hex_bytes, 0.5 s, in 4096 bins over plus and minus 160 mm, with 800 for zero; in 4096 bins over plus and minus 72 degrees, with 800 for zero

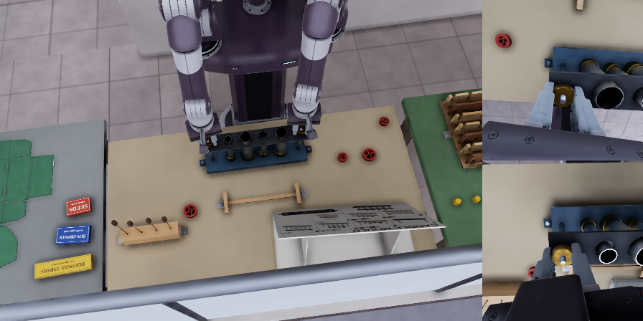R -168 1205 595, 1 100 0, 96 -1 28, 27. L 120 1206 632, 0 100 1, -100 0 0, 27. Base. Camera 2162, -5 91 40, 100 5 0

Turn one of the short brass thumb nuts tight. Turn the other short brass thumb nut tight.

7F68048008008008009337F57FF80A7F47FF807933800800800
